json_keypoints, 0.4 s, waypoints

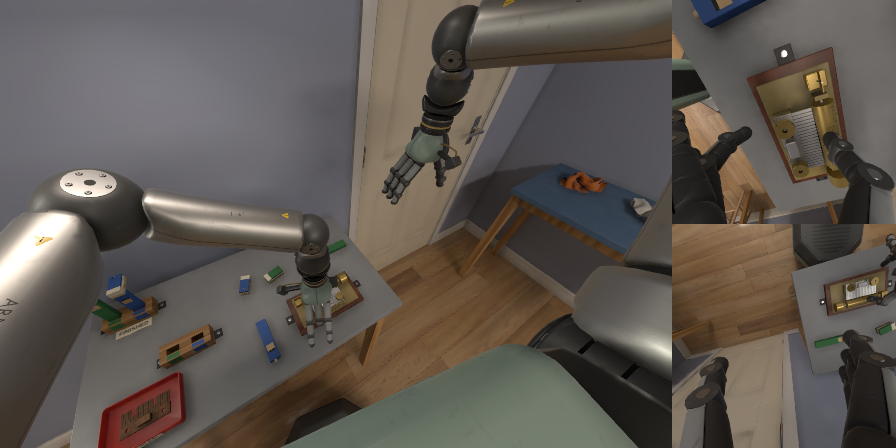R 501 -380 351, 0 0 -100, 0 100 0, 126, tips 0 -75 145, 23 74 147, 0 74 147, -23 74 147. L 416 -78 71, 0 0 -100, 98 -22 0, 82, tips 0 55 145, 23 -103 129, 0 -45 147, -23 -99 132. Base. Camera 130 -30 693, 66 -23 -71, -34 -94 0
{"right": {"points": [501.5, -379.8, 470.6, 501.4, -452.7, 350.5, 501.5, -306.6, 350.7], "thumb": [0.0, -75.3, 145.1], "index": [23.0, 73.6, 146.7], "middle": [0.0, 73.6, 146.7], "ring": [-23.0, 73.6, 146.7]}, "left": {"points": [416.2, -78.5, 190.7, 466.1, -89.5, 70.7, 366.4, -67.1, 70.7], "thumb": [0.0, 55.0, 145.0], "index": [23.0, -103.0, 128.7], "middle": [0.0, -44.8, 146.6], "ring": [-23.0, -99.4, 132.0]}, "base": [0.0, 0.0, 0.000]}

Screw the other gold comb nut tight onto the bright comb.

{"right": {"points": [502.2, -379.4, 470.5, 501.8, -452.3, 350.5, 501.9, -306.2, 350.6]}, "left": {"points": [401.7, -74.9, 259.3, 448.5, -85.0, 139.2, 354.5, -64.1, 139.4], "thumb": [0.0, 47.5, 144.6], "index": [23.0, -102.9, 128.5], "middle": [0.0, -45.2, 146.6], "ring": [-23.0, -103.4, 128.0]}, "base": [0.4, 0.0, 0.000]}
